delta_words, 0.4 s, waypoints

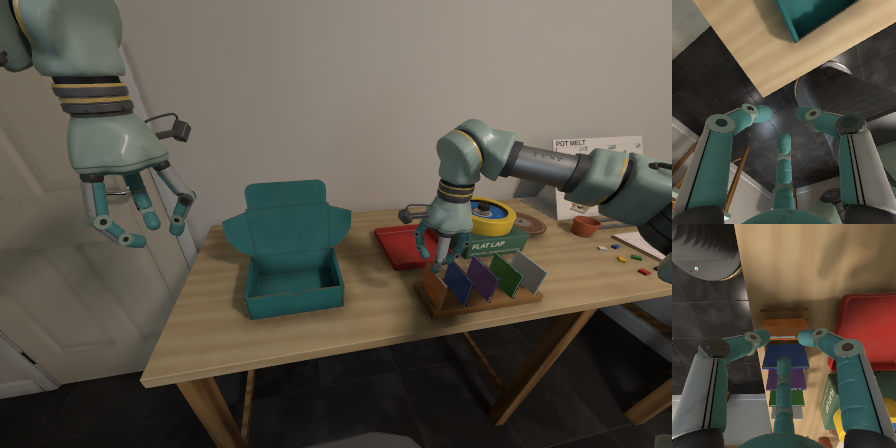R 219 347 419, 0 100 0, 36 0 93, 36, tips 0 -27 146, 22 14 147, -21 12 146. L -256 188 295, 0 100 0, 98 0 18, 35, tips 0 26 147, 22 -12 146, -22 -13 147. Camera 482, 0 52 85, 100 0 0

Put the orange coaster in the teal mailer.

R down 12 tipaway 0 open 1t500500501i500499500m499501501 L right 0 tipaway 0 open 1t500500500i500500500m500500500
